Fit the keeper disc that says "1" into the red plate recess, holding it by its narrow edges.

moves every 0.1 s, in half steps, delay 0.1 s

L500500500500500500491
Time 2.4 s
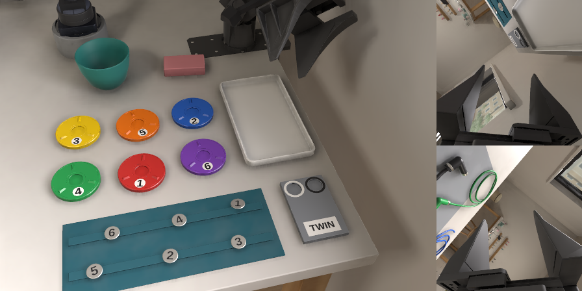C547 R381603328561540432572436527075 L528605384506541409569564533075

L501498490506502499500
L506496477515506496484
L509494453528512490500
L509496427539518484491
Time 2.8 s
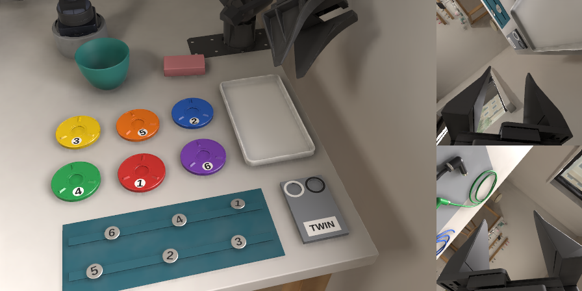C547 R381603328561540432572436527075 L529604382504546411571561535057

L498506405544522476500
L484520392545524470491
L466540390544524466500
L451548394538524463491
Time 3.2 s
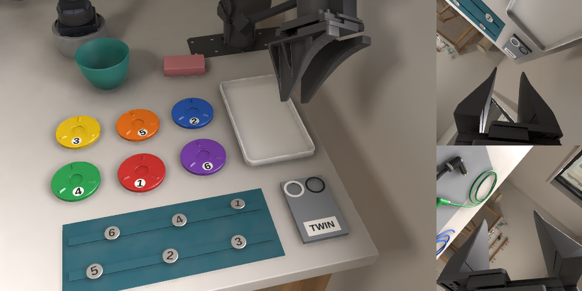C547 R381603328561540432572436527075 L528606364502568427583539539039

L440554404530524464500
L432558413523522465500
L435558432519520470500
L443554447514516476500
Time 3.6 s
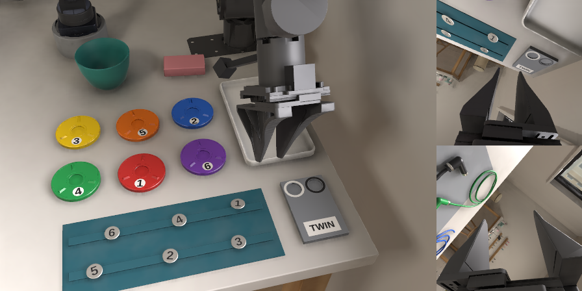C547 R381603328561540432572436527075 L518616346510579440594512531030

L457544463509512481500
L469536475504508486500
L480524485501506492500
hold
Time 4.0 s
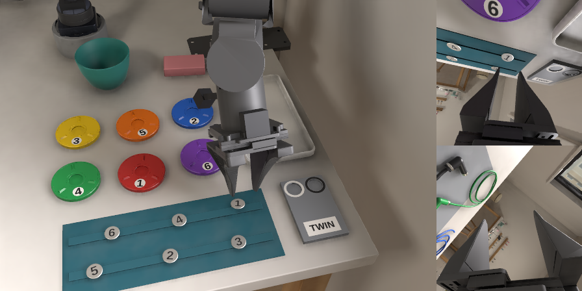C547 R381603328561540432572436527075 L510624340514581443597501525030

hold
hold
L497510495502504498500
L495518495502508498500
L495522495502508498500
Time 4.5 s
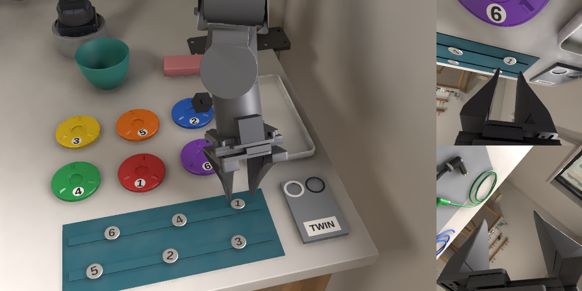C547 R381603328561540432572436527075 L509625339514581443597500524030

L495518495502506498500
L496516497
L496514499
L496508497502502500500
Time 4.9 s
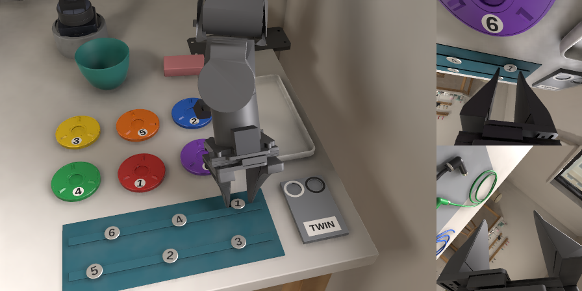C547 R381603328561540432572436527075 L509628339513582444598498520030

hold
hold
L496504499500502500497
hold
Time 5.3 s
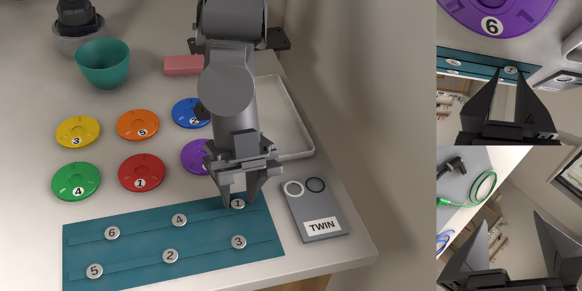C547 R381603328561540432572436527075 L509629339513582445598498520030

hold
L498504500502502500497
hold
L496504501500502500497
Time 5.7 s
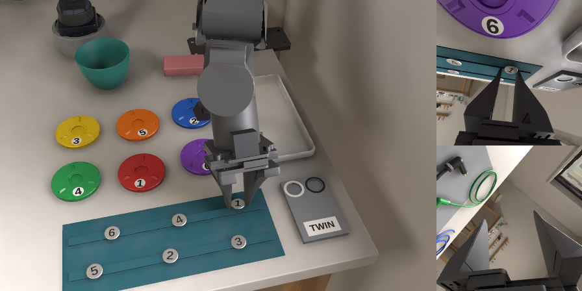C547 R381603328561540432572436527075 L509629339513582445598498520024

hold
L498504500500500500497
hold
hold
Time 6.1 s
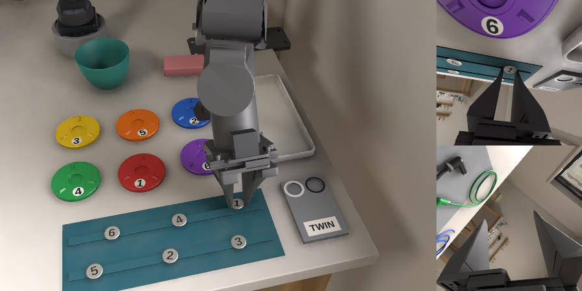C547 R381603328561540432572436527075 L509629339513582445598498520020

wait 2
L494486501502502500500
L486468502502506500500
L465454505504512501500
L444448510504520501500
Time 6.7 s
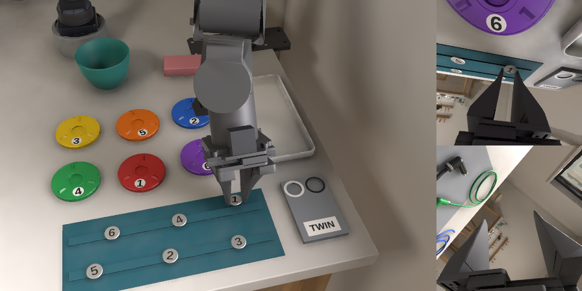C547 R381603328561540432572436527075 L507626339511583446598498518019

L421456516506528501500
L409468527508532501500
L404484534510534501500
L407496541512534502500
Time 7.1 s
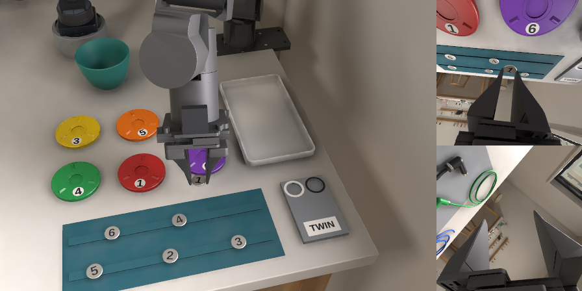C547 R381603328561540432572436527075 L493620343502586449600498500019

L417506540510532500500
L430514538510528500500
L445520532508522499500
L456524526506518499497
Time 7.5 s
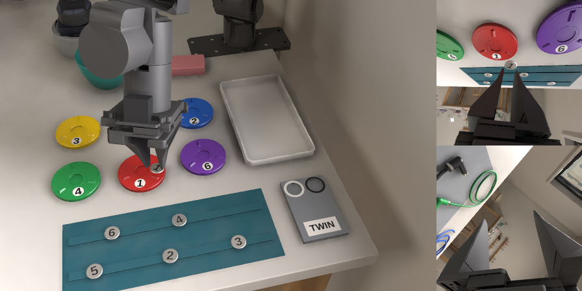C547 R381603328561540432572436527075 L478621350492589455598499481018

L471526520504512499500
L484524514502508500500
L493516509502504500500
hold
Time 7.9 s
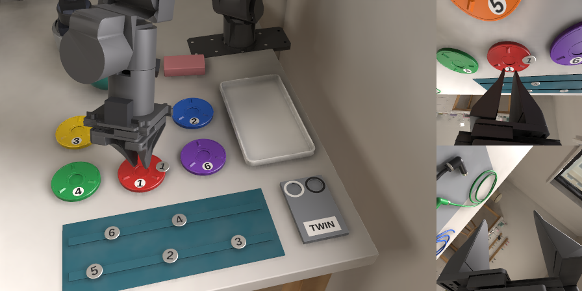C547 R381603328561540432572436527075 L473624353490590457597499475015

L497506504
hold
R500500500 L500500500500500500517
L510492503496500501500
L521482507491500503500
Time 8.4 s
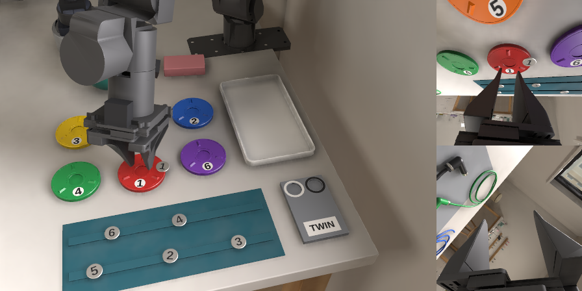C547 R382603328561540432572436527075 L474625353490590457597499475032

L535484511487498504500
L539496510485496504500
L529506508490498502500
L513506506
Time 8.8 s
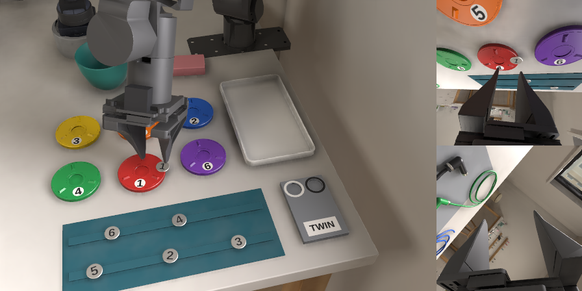C547 R381603328561540432572436527075 L480623355489586451597499477032

hold
hold
L502508498500494500500
L503516496502490500500
L505520495504488501500
